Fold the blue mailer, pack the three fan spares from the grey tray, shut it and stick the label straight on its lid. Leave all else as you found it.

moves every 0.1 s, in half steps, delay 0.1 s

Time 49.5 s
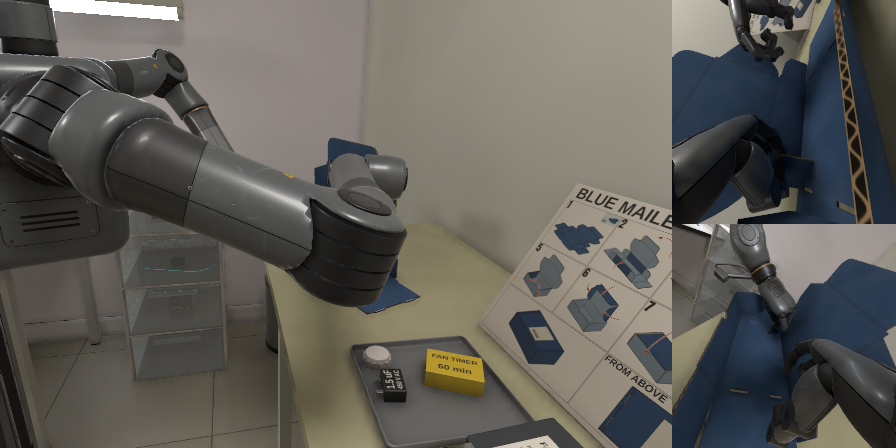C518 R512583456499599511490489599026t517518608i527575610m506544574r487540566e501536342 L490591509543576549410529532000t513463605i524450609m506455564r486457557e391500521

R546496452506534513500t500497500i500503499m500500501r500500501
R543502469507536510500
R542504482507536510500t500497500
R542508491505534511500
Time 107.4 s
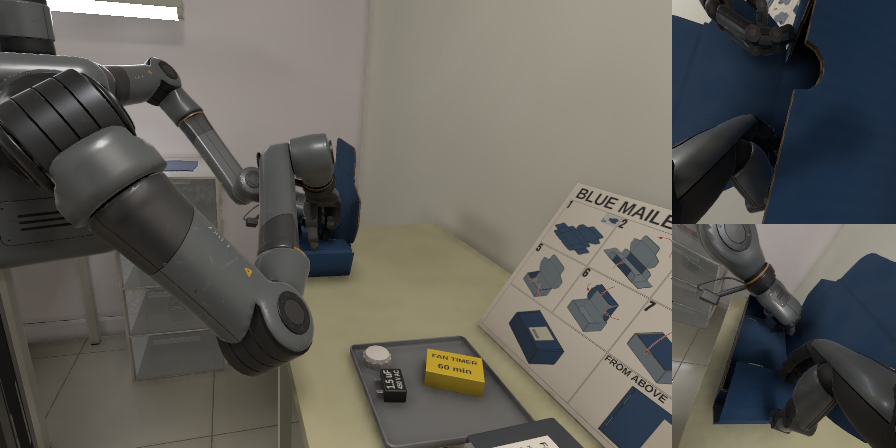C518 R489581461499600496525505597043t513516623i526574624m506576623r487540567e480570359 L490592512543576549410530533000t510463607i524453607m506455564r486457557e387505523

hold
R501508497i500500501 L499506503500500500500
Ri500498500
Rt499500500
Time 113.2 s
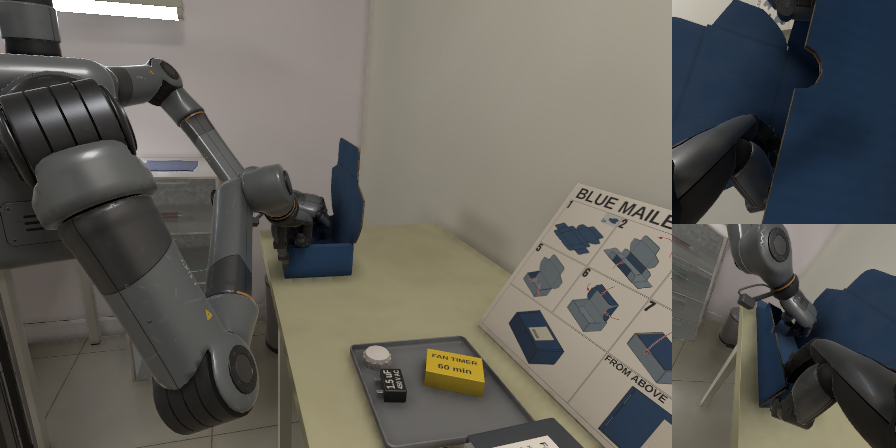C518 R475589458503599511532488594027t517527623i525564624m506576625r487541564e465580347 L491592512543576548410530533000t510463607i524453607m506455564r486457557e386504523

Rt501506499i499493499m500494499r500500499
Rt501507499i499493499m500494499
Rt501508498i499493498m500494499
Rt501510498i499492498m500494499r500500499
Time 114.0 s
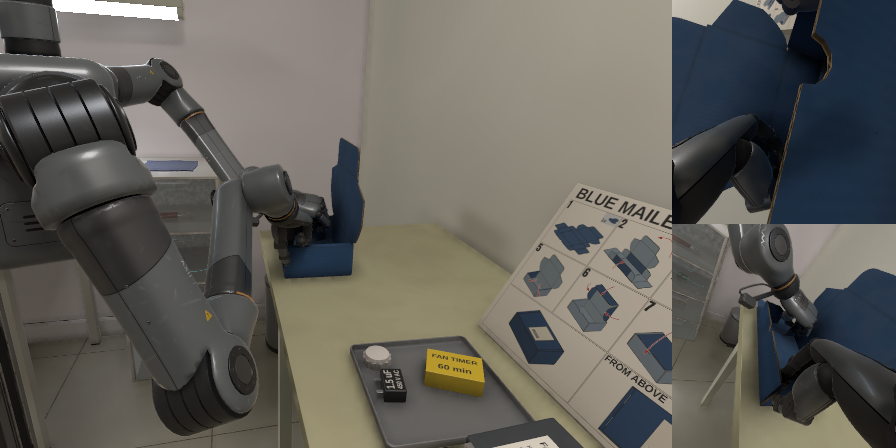C518 R475589457503599511531489594012t517533622i524556624m506567624r487541561e465580347 L491592512543576548410530533000t510463607i524453607m506455564r486457557e386504523

Rt501514495m500494498
R502498504498500501500t502516495i499492497m500494498
R505496506486496504500t502518494i499491497m500493498
R509496509475494508500t502519493i499490496m500492497
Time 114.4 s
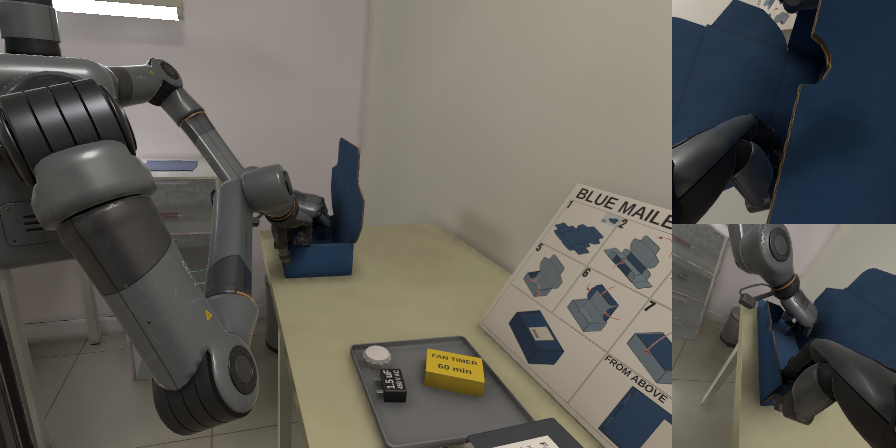C518 R475589457503599510531489594009t517534622i524554624m506565623r487542560e465580347 L491592512543576548410530533000t510463607i524453607m506455564r486457557e386504523

R507494510469494510500t502520492
R502494510469496510500t503522492i499489496m500492498
R502496508469498510500t503523491m500492498
R501498506473500508500t504525490i499488495
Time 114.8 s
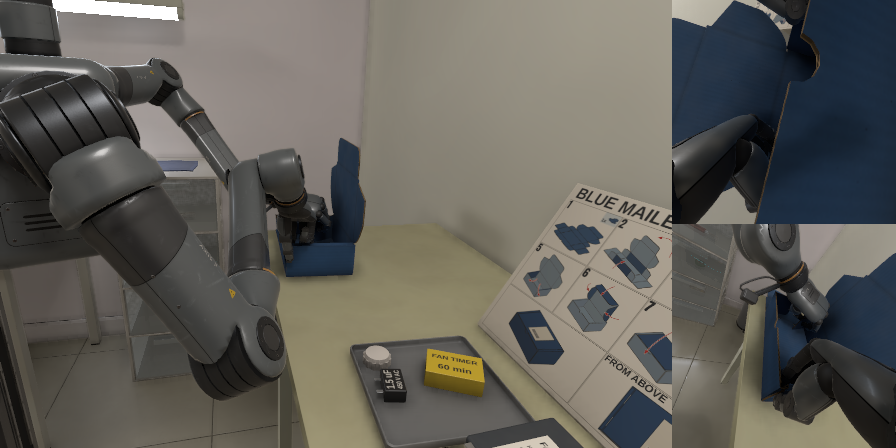C518 R476588458497599490527510596008t516534622i524553624m506563623r487542559e472577358 L491592512543576548410530533000t510463607i524453607m506455564r486457557e386504523

R502498504485500505500t505527489i499487495m500491497r500500499
R502500499498500501500
R502500495512502497500t506529488i499487495m500490497
R501502493522504494500t506530487i499486494m500489496
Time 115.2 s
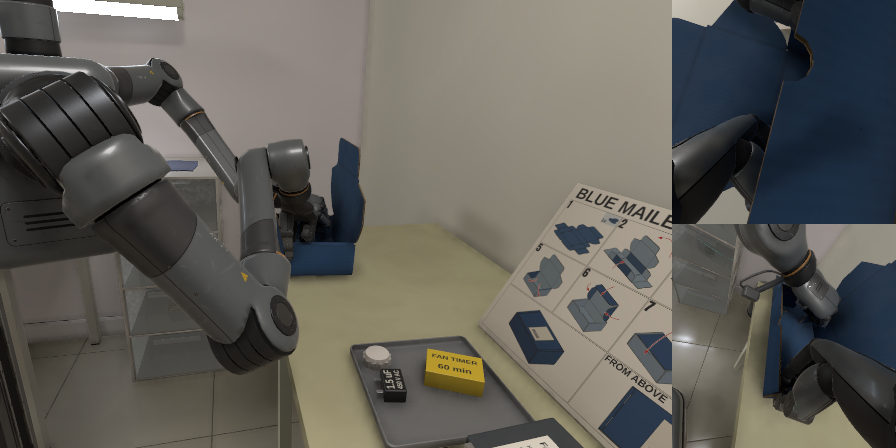C518 R476588458494598480526521594008t515534623i524552624m506563624r487542559e474575364 L491592512543576548410530533000t510463607i524453607m506455564r486457557e386504523

R500500496
R499500498504502498500t506531486i499484493m500488495r500500499
R501500502500502500500
Rt507532485i499483492m500487494
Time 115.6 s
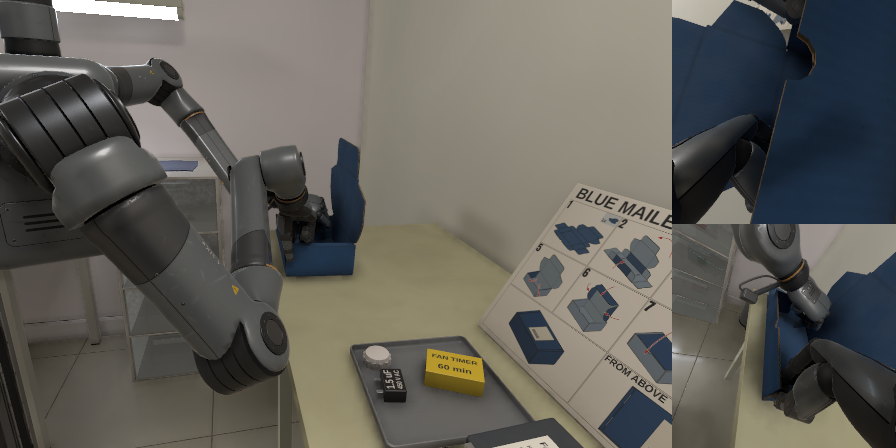C518 R476588458496599490528511595007t515535623i524552625m506563624r487542559e472577358 L491592512543576548410530533000t510463607i524453607m506455564r486457557e386505523

Rt508533484
R502506499502502499500t508534483m500487494r500501499
R501510497504504498500
R501516497502508499500
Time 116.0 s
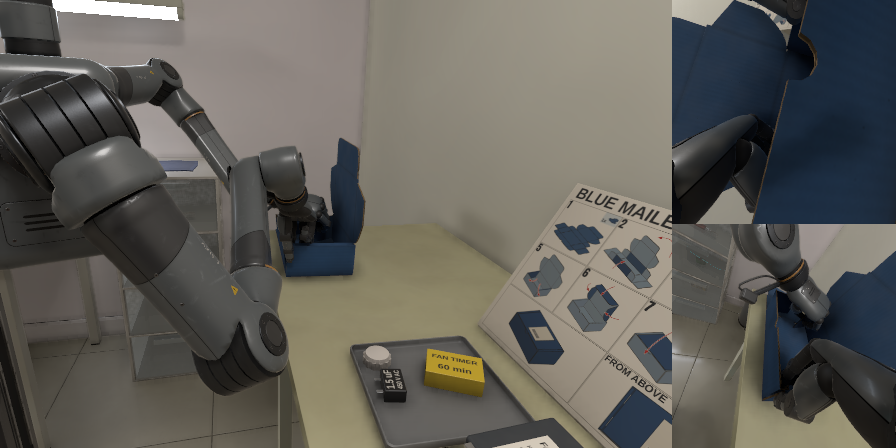C518 R476588458496600491528510595006t515534623i524552624m506562624r487542558e472577358 L491592512543576548410530533000t510463607i524453607m506455564r486457557e386505523

R504522498498510501500
R504528498494510505500t509536482r500500499
R504534498490508507500
R504538500486506509500t507534484i499483492m500485493
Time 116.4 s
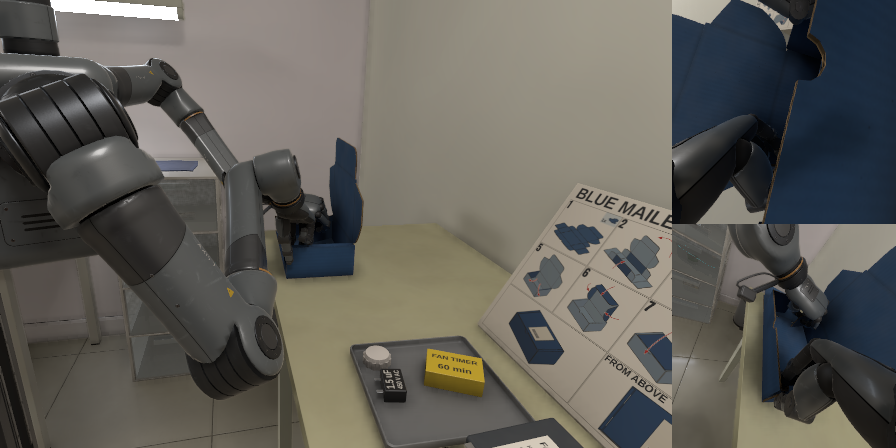C518 R475589458498600492532509594006t514534623i524551624m506562624r486543557e471577357 L491592512543576548410530533000t511463607i524453608m506455564r486457557e387505523

R505540497485506511500
R505540497488506512500
R505538496
hold
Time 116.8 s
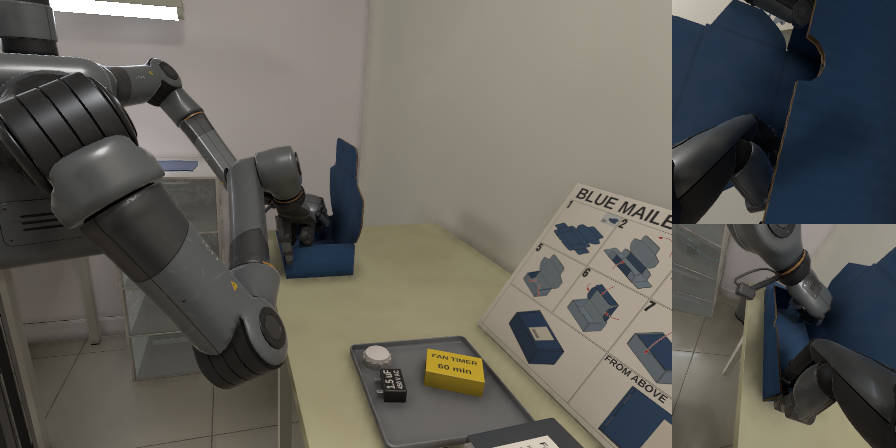C518 R475590458497599486533514593007t513532623i524549624m506561624r486543556e472577361 L491592512543576548410530533000t511463607i524453608m506455564r486457557e387505523

hold
R503540492499504507500t506526490i499489494m500490495
R503542492503504505500t502508498i500497499m500497499
R503544492502504508500t500499500i500501500m500501500
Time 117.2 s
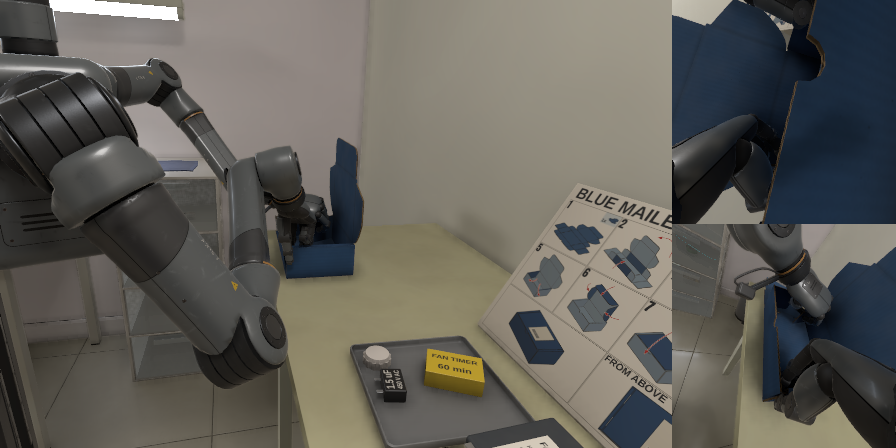C518 R475590458498599487533513593007t513532623i524549624m506561624r486543556e472577360 L491592512543576548410530533000t511463607i524453608m506455564r486457557e387505523

R503544492500504509500t501499500i500502500m500502500
R502544490499504507500t501499500i500503500m500503500
R501544488t501499499i500504500m500504500
R501544488t502498500i501508501m500506501r500499502
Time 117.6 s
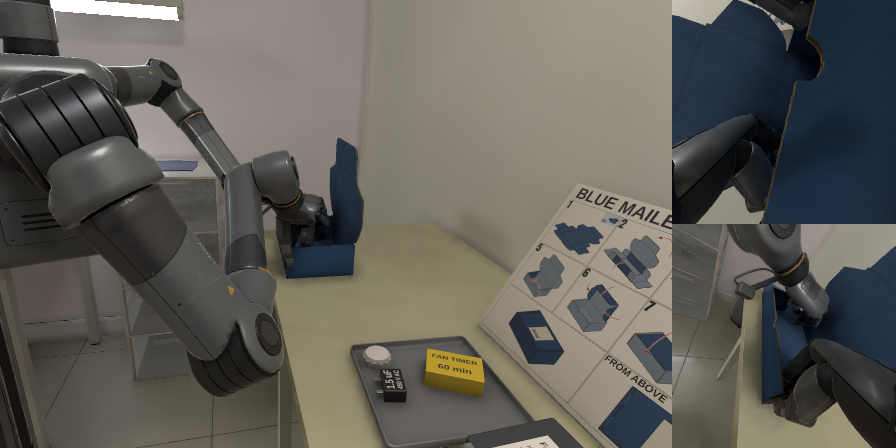C518 R476591459500600491534508594012t512528623i524551623m506562623r486543555e471577358 L491592512543576548410530533000t511463607i524453608m506455564r486457557e387505523

Rt504499500i501512501m500504501r500499505
Rt507503500i501511501m500501501r500497510
R504536489t508504500m500498500r500498509
Rt508505500r500499514
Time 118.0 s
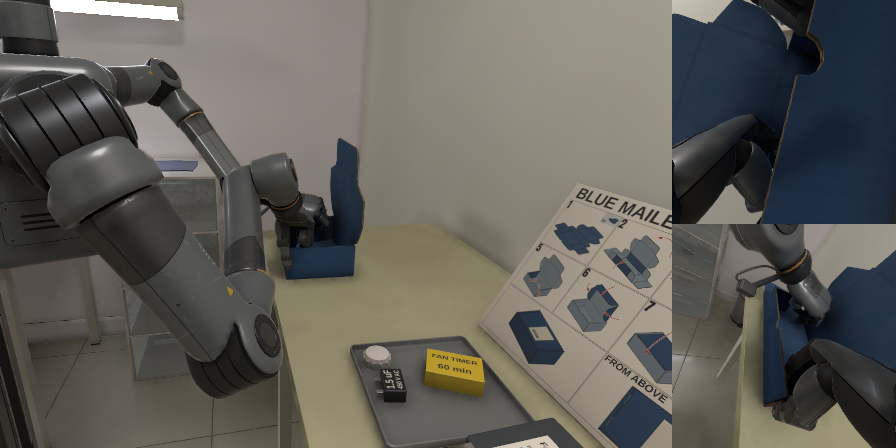C518 R475592459500600491534509594025t512523623i525562624m506567624r487542556e470578358 L490592512543576548410530533000t510464607i524453607m506455564r486457557e386505523

Rt507507500r500500514
R506538493497502512500t506503500i500505500m500503500r500501514
R508528494499502512500t505497500i501510500m500509500r500502512
R510514493499502512500t503495499m500509500r500504512
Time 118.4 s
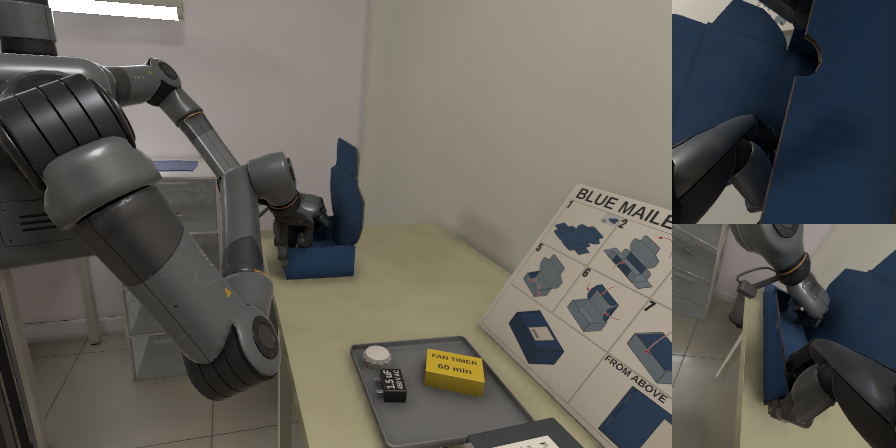C518 R475591458501600492534507594026t519524624i525565625m506566624r487538563e470578357 L490592512543576548410530533000t510463607i524453607m506455564r486457557e387505523

R513502494499500512500t500494499
R513492494500498509500t496497500r500503508
R514486496501492506500i500501500r500503504
R517484499502490504500t497500500r500501500
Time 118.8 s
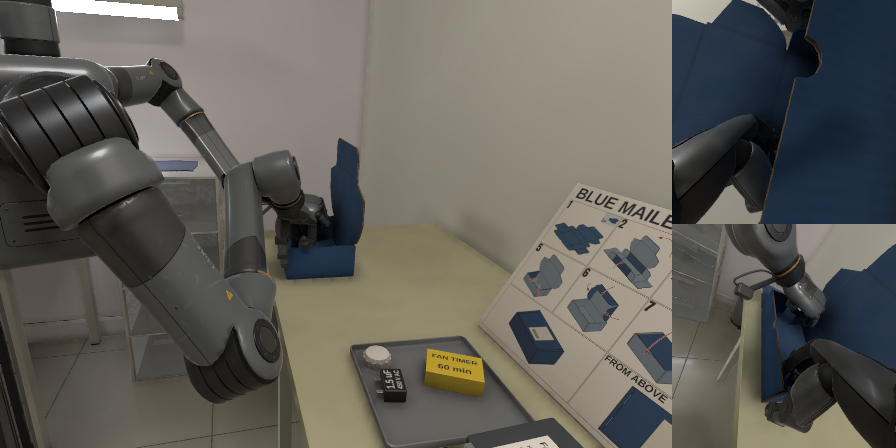C518 R476589457498600492533508594039t520519623i526574625m506575624r487541574e470578356 L491592512543576548410530533000t510464607i524453607m506455564r486457557e386505523

R519488502501490502500r500499495 Lt511480488i499517486
R520494504501490502500t499500500r500499494
R512500503r500499494
R505502502r500499495
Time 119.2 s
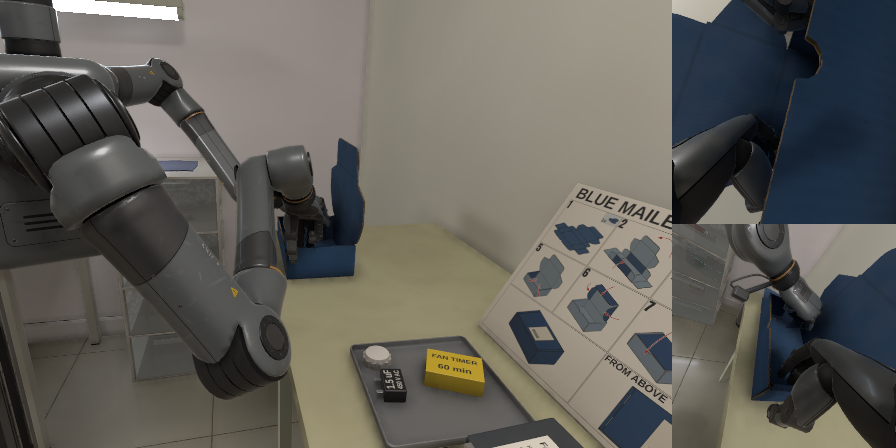C518 R480587457497600493526507596040t517519623i526575625m506575624r487541571e473576356 L491592512543576548410530533000t510463607i524453607m506455564r486457557e386505523

Rr500499497
hold
hold
hold
R520506506500496500500t500505500i500495500m500496500 Lt506489495i499509494
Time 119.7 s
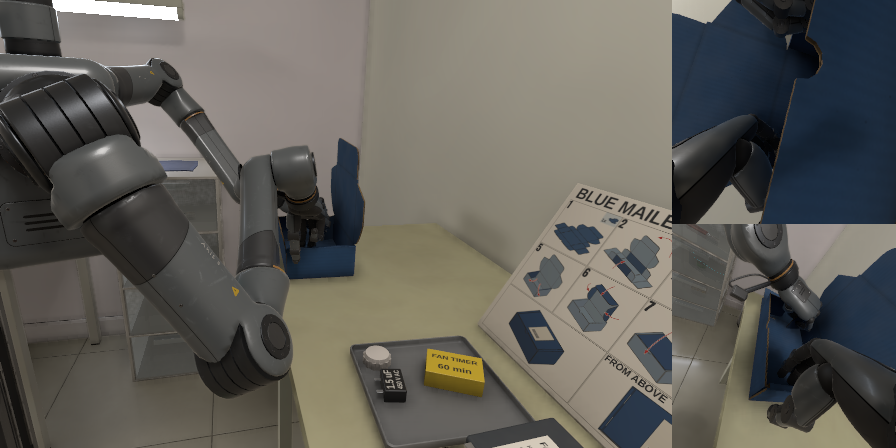C518 R481587457497600493525507596040t517519624i526575625m506575624r487540567e473576356 L491592512543576548410530533000t510463607i524453607m506455564r486457557e386505523

R541512512502492499500 Lt500499500i500501500
R548514513504494498500t500505500i500495500m500496500 Lt500501500i500499500
R542514509504496498500t500501500i500499500m500501500 Lt500502500i500498501
R530516508t501508498i500496499m500497499r500500499 L501500502t501502500i500498501
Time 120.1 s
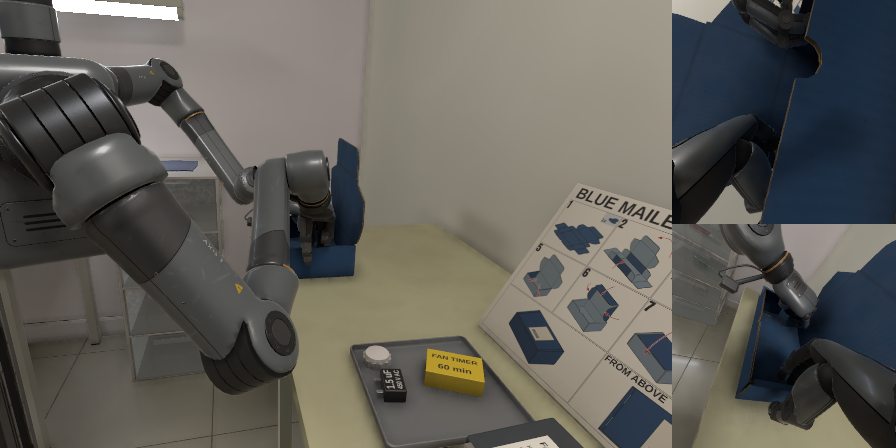C518 R487589459498600494522506597031t517523624i526570625m506571624r487540567e475574356 L491592512543576548410530533000t509465607i524453607m506455564r486457557e386505523

R518520505502500499500t500501500i500498500m500498500r500499500 L501494502t501503500i500497501
R508522503t500505499i500497500r500499500 L501490502t504508500i501488501m500500503r500501504
R504528498t501512497i499493499m500494499r500501499 L501490502t505508501i501487500m500502507r500501505
R503532496t502520494i499490497m500491497r500501498 L503486501t505506500i501490500m500502508r500501505
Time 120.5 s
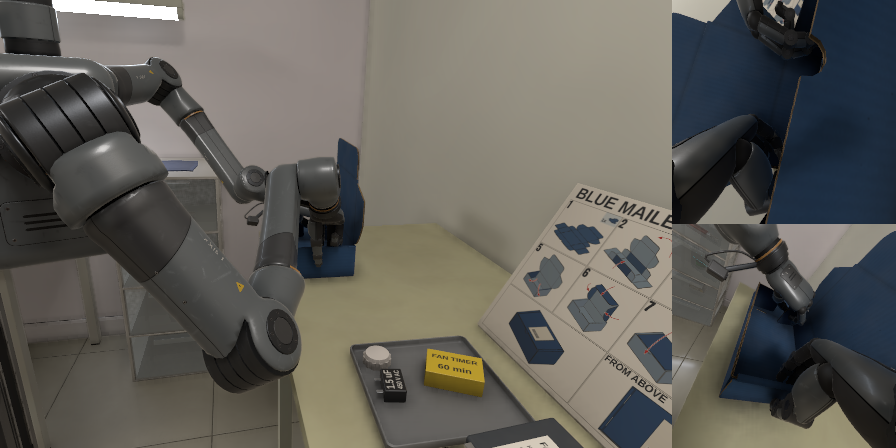C518 R492591461500600497521503598026t517527623i525568624m506569624r487539564e476574356 L490591512543576549410529533001t511469607i524448609m506455564r486457557e386504523

R505532496t500497501i500502500m500500501r500500503 L502480504t504502500m500501507r500501505
R504522494494500507500t500495502 L501472506m500499505r500501504
R502514495493498508500t500495502m500505502r500498505 L498466510m500499503r500501504
R503512496t500497501r500500504 L495458509t501500500e474470497
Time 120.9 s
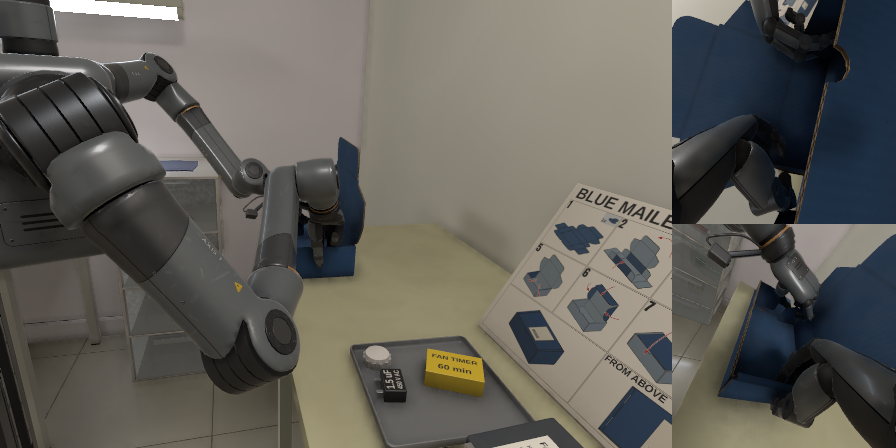C518 R492591460501600497520503598022t517527623i525565624m506566624r487540563e476574356 L490586513543576549410529533010t516474608i525438609m506457573r487459564e383501523

Rt500500499r500500505 L491456509t501499500e471468496
Rt500501499 L494472505t500498500
Rr500501505 Lt500497500
Rr500502504 Lt500496500
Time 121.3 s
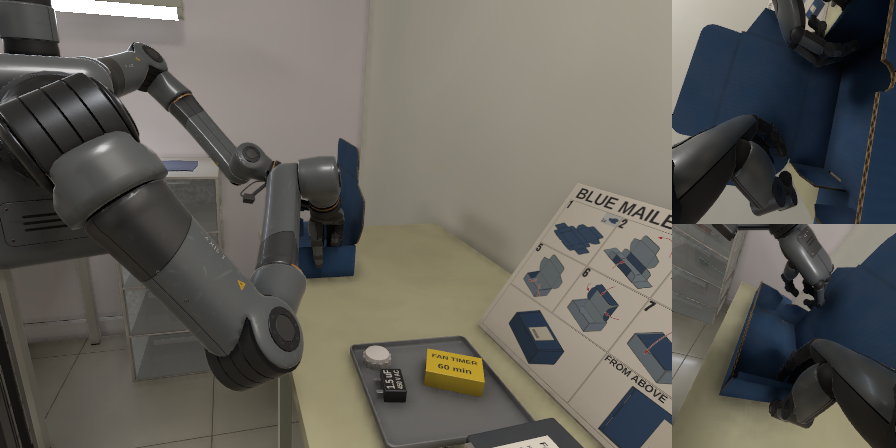C518 R492591460500600495519505598026t517525623i525567624m506568625r487539566e476574356 L488578514543576549410530533010t517473608i525438609m506456575r487459566e378496522

Rr500502504 Lt500497500
Ri500501500 Lt500501500i500498500
R503512496t500504500i500496500m500495500r500501502 L499500503495504503500t500507500i501492500
R503506496494498505500i500496500r500501501 L490500507487514506500t500512501i501487500
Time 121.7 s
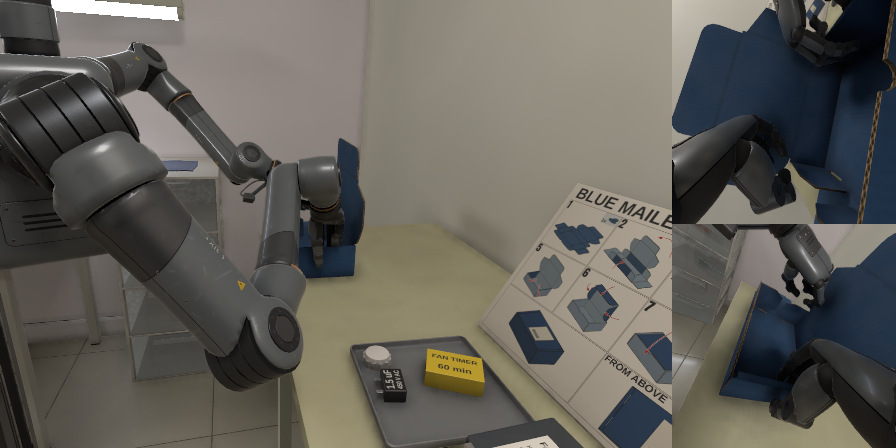C518 R492590460500600495519505598026t517525623i525568624m506568625r487540566e476574356 L488578514543576549410529533007t517470608i525437609m506456575r487459566e378496522

R504502498t500504500m500495500 L485500510484518508500t500513500i501487500
Rt500504500i500496500m500495500 L485500510484516508500t500509500
R501504497i500496500m500495500 L487500506486514507500
Rt500503500i500496500m500500499 L488500508488512508500
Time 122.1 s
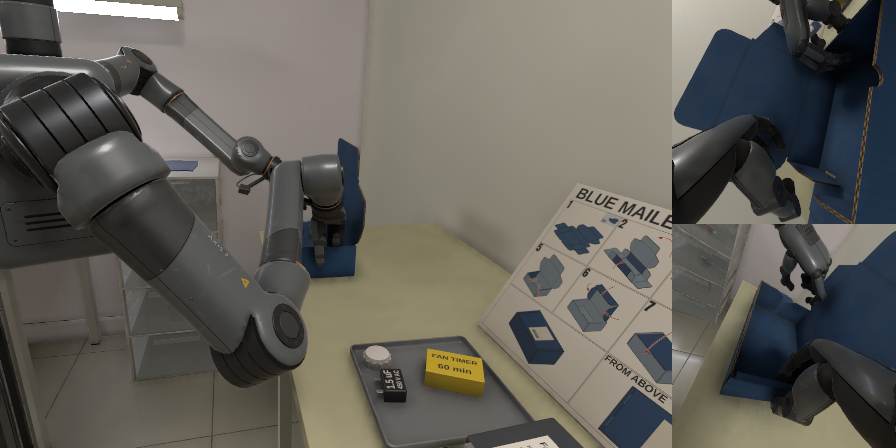C518 R492590460499600493518507598017t517530623i525563624m506563625r487540567e477573357 L485578515543583536413529539027t517483608i527423609m506456575r487459566e370500522

Rt500499500i500496500m500501499 L485500511490512507500
Ri500496500 L487498510489512505500
Ri500496500 L486498509486514507500
Ri500496500 L486496509484516508500
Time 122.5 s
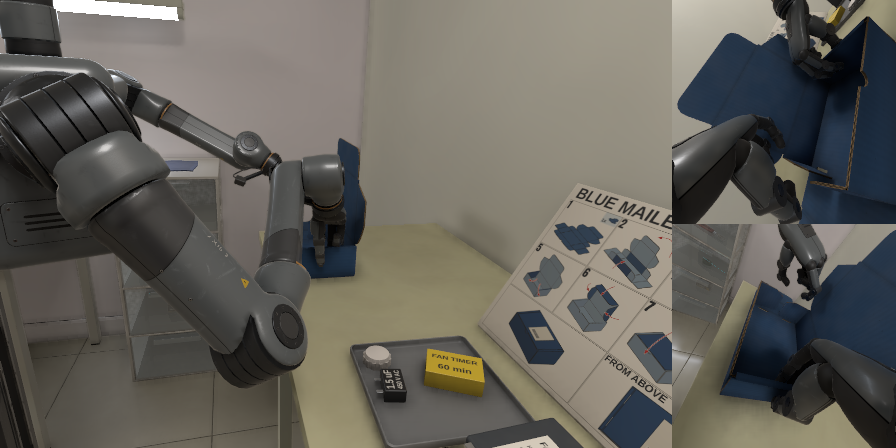C518 R492590460498600493518507598014t517530624i525558624m506563624r487540567e477573357 L482578517541588525415527545029t517485608i527422609m506456575r487459566e361513523

Ri500496500 L483498510482518509500
Ri500495500 L482498513482520509500
R500504500498498501500t500506499i500498499m500498499r500500499 L484500512482520509500
R504504498498496501500t501512497i500496498m500495498r500500497 L483500510480520509500
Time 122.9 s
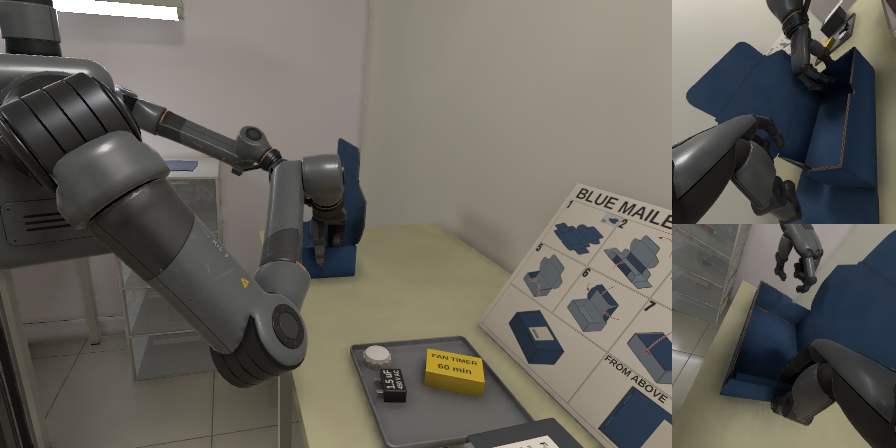C518 R492590460498600493518507598013t517530623i524554625m506563624r487540567e477573357 L478578519537592508420528553029t517485608i527422609m506456575r487459566e358519522

R508504498501494502500t502519494i499493496m500492497 L483500510480520509500
R517504499501490502500t502517495r500500497 L483500510480520509500
R525502501500486500500i499491497m500493498r500500497 L481502511483520510500
R529502501500482500500t501515495r500500497 L482504513485518510500
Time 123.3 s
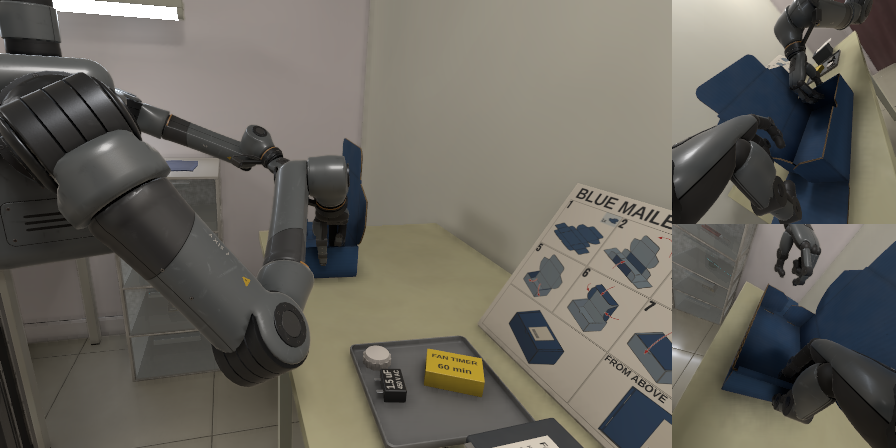C518 R494591460498600493513507599007t517534623i524554624m506560623r487541564e478572357 L473578521531595489427531560029t517485608i527422609m506456575r487459566e361522522

R530502503500480500500r500500497 L483512519489514510500
R533502504500478500500i499491496r500500497 L481528529497508508500
R534502506500478500500 L480538536503504505500
R531502505498478501500r500501497 L478542537505502506500
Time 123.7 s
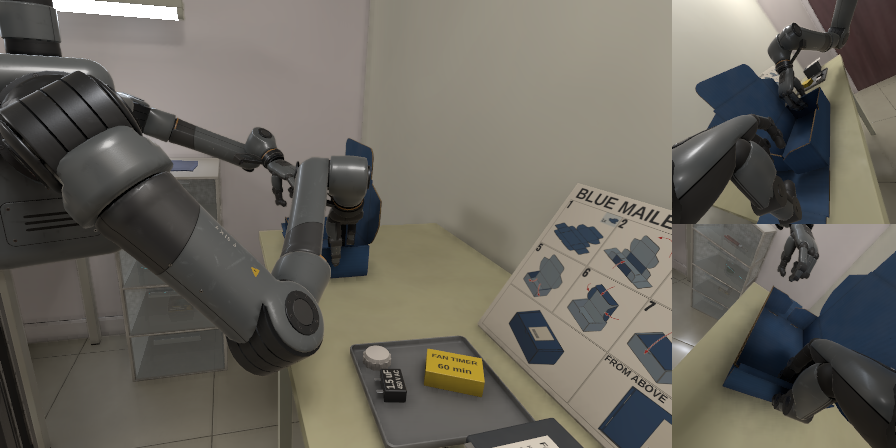C518 R501591460499600493498507600006t517534623i524554624m506559624r487541560e482568358 L469581525523595479431531565029t517485608i527422609m506456575r487459566e365524523

R529502506498480501500 L480540536508502507500
R525502506500484500500 L482538533508502507500
R518502505500488500500t501513496i499492497m500496498r500501499 L485536529509502509500
R512502503500490500500t501515495i499491496 L488534526511502510500
